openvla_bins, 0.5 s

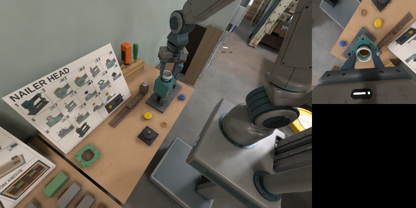R 55 -146 651, -15 59 79, -96 10 -26, 48. Base. Camera 650, 16 -59 -79

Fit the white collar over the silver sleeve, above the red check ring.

128 130 131 128 128 128 100 128 128 128
